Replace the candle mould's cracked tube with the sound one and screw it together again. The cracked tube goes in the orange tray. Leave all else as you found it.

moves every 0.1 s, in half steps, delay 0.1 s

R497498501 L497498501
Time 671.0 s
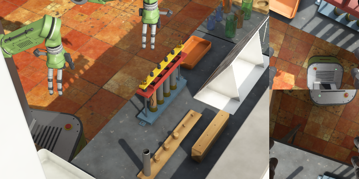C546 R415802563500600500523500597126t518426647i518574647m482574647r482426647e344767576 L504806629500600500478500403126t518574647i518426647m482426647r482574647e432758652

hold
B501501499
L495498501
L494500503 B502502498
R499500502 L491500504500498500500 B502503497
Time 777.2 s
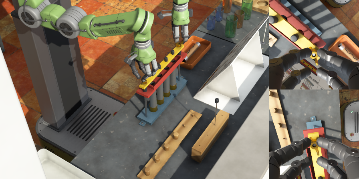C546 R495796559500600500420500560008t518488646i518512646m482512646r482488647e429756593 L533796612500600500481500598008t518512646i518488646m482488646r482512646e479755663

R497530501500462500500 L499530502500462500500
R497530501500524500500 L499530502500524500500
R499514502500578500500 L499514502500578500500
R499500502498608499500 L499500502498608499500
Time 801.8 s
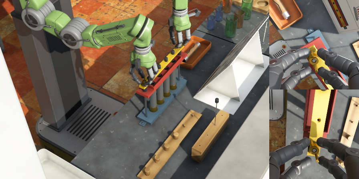C546 R495802559500600501590500455010t518487647i518512647m482514647r482488647e431768592 L533802612500600501537500407010t518512646i518486647m482488646r482514647e477750665

R499498502500496500500t500503498i500504500m500495497r500496500 L499498502500496500500t500504500i500506496m500496500r500497497
R499496502497480501500t500496498i500509500m500501497r500491500e500488500 L499496502500482500500t500509500i500500497m500491500r500503498e504516498
R499488502497470501500t500494498m500503497 L499486502499472502500i500498498r500504498
R499468502498480499500t500494499m500504498 L497464501497480501500i500496499r500505499
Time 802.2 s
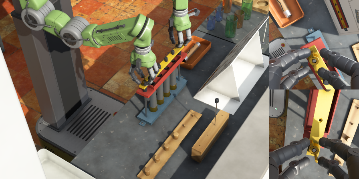C546 R495802559499600500593501464016t519485646i518517647m482513645r482483647e431767592 L533802612500600501545501411016t518518646i518486645m482482646r482514645e478752664

R491452495t500495501m500506502e504484498 L499444495498498496500i500494501r500505501e504482493
R475448472500500500500m500505502 L500438472492520486500i500494502r500504502
R459460447m500504502 L503442446486534476500
R445484427 L505460431484544468500
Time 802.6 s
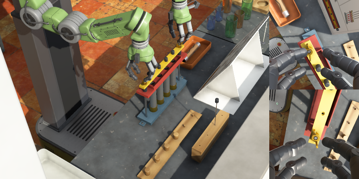C546 R492793555500600499595500469026t519479646i518521647m482519646r482479647e430760591 L533791608506600496542494409024t518521646i518480646m482479646r482520646e478750664

R437504416 L507474423484548463500
R437512413 L509482420486550460500
R442512421 L512486419488550456500
R453508441 L516492415489548455500
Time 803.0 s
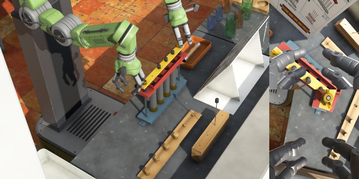C546 R480794537500600500595500469026t519479646i518521647m482521646r482479647e425758585 L536786591527594481505478403025t518521646i518479646m482479646r482521647e474753661

R469504462 L520500408492546454500
R486500485 L526508402493546455500
L533516397494546453500
R499498502 L540522394495542456500
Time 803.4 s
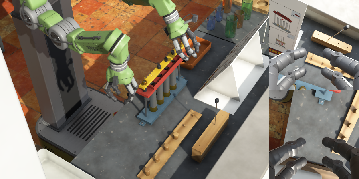C546 R474795530500600500595500469026t519479646i518521647m482521646r482479647e423759581 L542786571546581464466479408026t518521646i518479646m482479646r482521647e473758656

L540526394496538459500
L541528396495536460500
L536528408496532463500
L527522428496524470500
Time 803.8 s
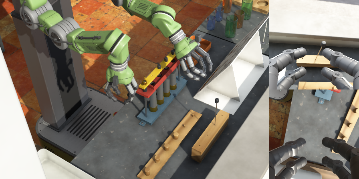C546 R474795530499600500595500469026t519479646i518521647m482521646r482479647e423759581 L551791548556566450439492421026t518521646i518479646m482479646r482521647e476760647

L519514451497516477500
L508506477
L502502497498504496500
hold
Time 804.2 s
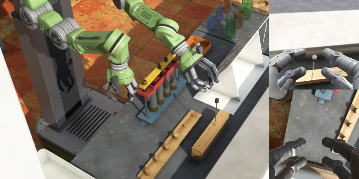C546 R474795530499600500595500469026t519479646i518521647m482521646r482479647e423759581 L554793538559558444431500428026t518521646i518479646m482479646r482521647e478760641

hold
hold
hold
R501498503 L500500504
L501500505
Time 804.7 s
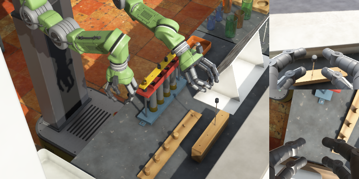C546 R474795530499600500595500469026t519479646i518521647m482521646r482479647e423759581 L554793539558558443430499428026t518521646i518479646m482479646r482521647e478760641

hold
hold
hold
L508512493501498498500
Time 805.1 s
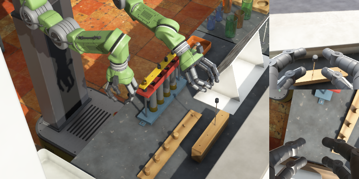C546 R474795530499600500595500469026t519479646i518521647m482521646r482479647e423759581 L554794539558558443430499428026t518521646i518479646m482479646r482521647e478760642

L520526481
L527532474
L528530475
L524524479
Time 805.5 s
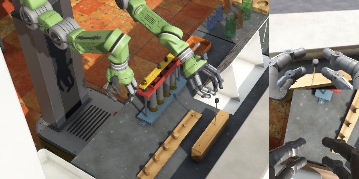C546 R474795530499600500595500469026t519479646i518521647m482521646r482479647e423759581 L559799535559558444431500427026t518521646i518479646m482479646r482521647e481758637

L519518483
L511508493
hold
L500498504
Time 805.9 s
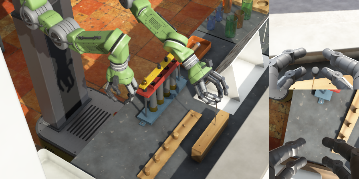C546 R475795530499600500595500469026t519479646i518521647m482521646r482479647e423759581 L563803531559558444431500427026t518521646i518479646m482479646r482521647e485753632

R500498504
hold
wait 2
L497496505
hold
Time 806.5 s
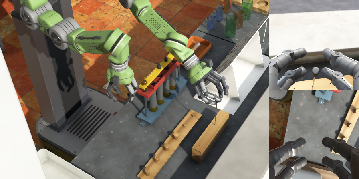C546 R475795530499600500595500469026t519479646i518521647m482521646r482479647e423759581 L563803531559558444431500428026t518521646i518479646m482479646r482521647e486753632

L497496505
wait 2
Lt500498500i500502500m500502500r500497500
Lt500495500i500504500m500504500r500495500
Li500504500m500504500r500495500
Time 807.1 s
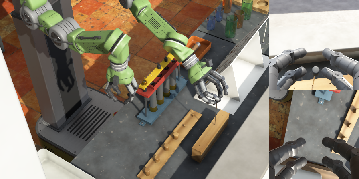C546 R475795530499600500595500469026t519479646i518521647m482521646r482479647e423759581 L562803531559558444431500428025t518520646i518480646m482479646r482520647e485753632

Lt500495500i500504500m500504500r500494500
Lt500495500i500504500m500504500r500494500
Lt500495500i500504500m500504500r500494500
Lt500495500i500505500m500504500r500494500
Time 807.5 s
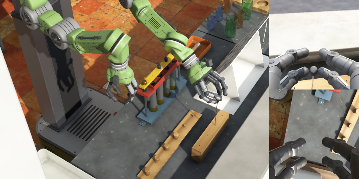C546 R475795530499600500595500469026t519479646i518521647m482521646r482479647e423759581 L562803531559558444431500428013t518514646i518484646m482484646r482513647e485753632

Lt500495500i500505500m500499500r500499499
Lt500495500i500505500m500500499
Lt500495500i500505500m500500499r500500499
Li500505500m500501500
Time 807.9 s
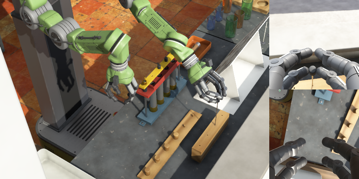C546 R475795530499600500595500469026t519479646i518521647m482521646r482479647e423759581 L562803531559558444431500428001t518507646i518490646m482484647r482512647e485753632

Lt500499500i500503500
Lt500497498i500505497m500506498r500494498
Lm500505498
Lt500496498i500505497m500506498r500494498
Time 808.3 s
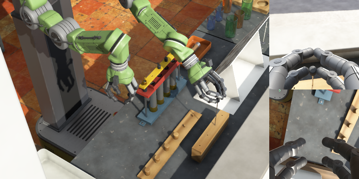C546 R475795530499600500595500469026t519479646i518521647m482521646r482479647e423759581 L562803531559558444431500428000t518506647i518492647m482484647r482512647e485753632

Li500505498
hold
L498496503
L500484504
L502468504
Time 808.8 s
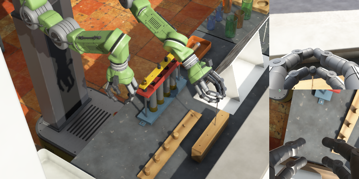C546 R475795530499600500595500469026t519479646i518521647m482521646r482479647e423759581 L562802531559558444431500428000t518505646i518492646m482485646r482511646e485753632

L504448505
L501434505i500505498
L500412504
L495396504i500504498
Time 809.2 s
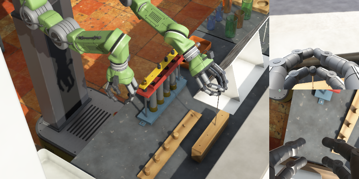C546 R475795530499600500595500469026t519479646i518521647m482521646r482479647e423759581 L563791531559558444431500428000t518505646i518492646m482485646r482511646e485751633

L485388510
L473392519t500497498
L453404533500502500500t500498499
L433420545500504500500
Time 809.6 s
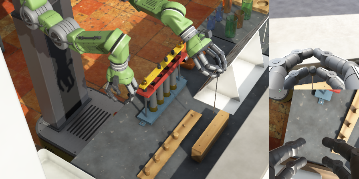C546 R475795530499600500595500469026t519479646i518521647m482521646r482479647e423759581 L559769534559557443431500428000t518505646i518492646m482485646r482511646e483746634

L418438555500504500500
L412448558500504500500
L411456560502504501500
L409456559502506501500
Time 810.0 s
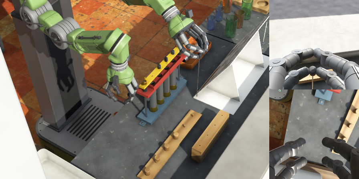C546 R474795530499600500595500469026t519479646i518521647m482521646r482479647e423759581 L542756544557557441428500430000t518505646i518492646m482485646r482511646e474750643

L410456557
L412460558502504501500
L414470557502504501500
L417480556i500504499
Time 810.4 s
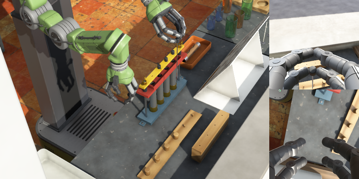C546 R475795530499600500595501469026t519479646i518521647m482521646r482479647e423759581 L524748556555557439426500433000t518505646i518492646m482485646r482511646e465753653

L423492555
L430502550
L441508543
L456510533
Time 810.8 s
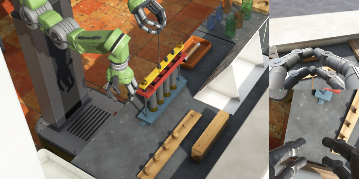C546 R474795530499600500595500469026t519479646i518521647m482521646r482479647e423759581 L508746566555557439425500433000t518505646i518492646m482485646r482511646e457756663

L475508520
hold
L498500503500502500500
L499500502
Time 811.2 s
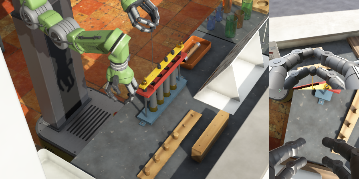C546 R475795530499600500595500469026t519479646i518521647m482521646r482479647e423759581 L504747570555558439426500433000t518505646i518492646m482485646r482511646e455758667

hold
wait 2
L499500502
hold
L499500502e508530470
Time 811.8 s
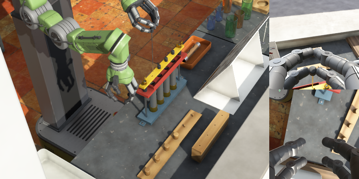C546 R475795530499600500595500469026t519479646i518521647m482521646r482479647e423759581 L504747569554558439425500434000t518505646i518492646m482485646r482511646e455758667

hold
hold
L494508499
L490516494
Re501498498 L491520495e499518493
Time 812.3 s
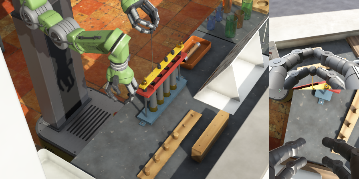C546 R475795530499600500595500469026t519479646i518521647m482521646r482479647e423759581 L503749569554558439425500434000t518505646i518492646m482485646r482511646e455759667

L496518500
L499522502
L498530503
L499546506
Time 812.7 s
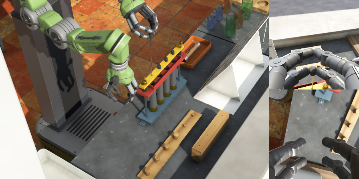C546 R475795530499600500595500469026t519479646i518521647m482521646r482479647e423759581 L503754568554558439425500434000t518505646i518492646m482485646r482511646e454762667

L499562506
L500578504
L498586503
L498596503
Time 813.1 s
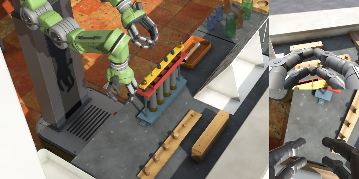C546 R475795530499600500595500469026t519479646i518521647m482521646r482479647e423759581 L503768568554558439425500434000t518505646i518492646m482485646r482511646e453768672

L498602503
L498602503
L498594503
L498574503i500503498
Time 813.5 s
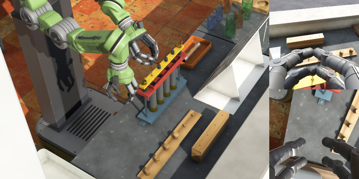C546 R475795530499600500595500469026t519479646i518521647m482521646r482479647e423759581 L502789568554558439425500434000t518505646i518492646m482485646r482511646e452776678

L499552502
L499538502
L498532503t500498499
L498520503
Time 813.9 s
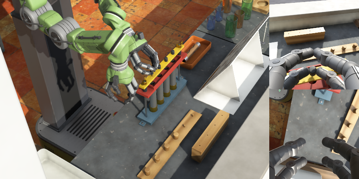C546 R475795530499600500595500469026t519479646i518521647m482521646r482479647e423759581 L502800569554558439425500434000t518505646i518492646m482485646r482511646e451779680

hold
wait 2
Lt500500499i500502499m500504498r500496498
Lt500506500i500496500m500501499r500501499
Lt500513501i500490501m500497500r500506500
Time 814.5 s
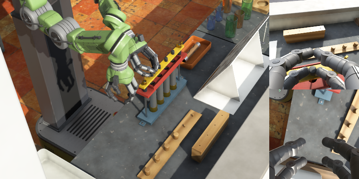C546 R475795530499600500595500469026t519479646i518521647m482521646r482479647e423759581 L502801569554558439425500434000t518505646i518492646m482485646r482511646e451780681

Lt500513500i500488501m500496500r500508500
Lt500508501m500496501r500507501
L498496503501500498500t500503500i500496500m500498500
L488486516r500501500
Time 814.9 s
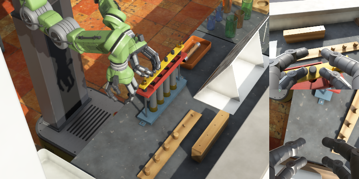C546 R475795530499600500595500469026t519479646i518521647m482521646r482479647e423759581 L502801569554558439425500434022t518519646i518481647m482481646r482518646e451780681

L476474530
L465460542t500499500i500501500
L459454548
L455452550
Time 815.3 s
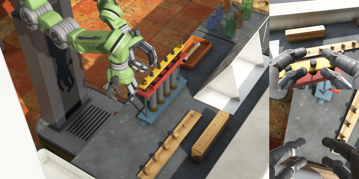C546 R475795530499600500595500469026t519479646i518521647m482521646r482479647e423759581 L498797574555557439425501434023t518519646i518480646m482481646r482519646e450779686

L458454550
L465460542
L472468533
L485482519
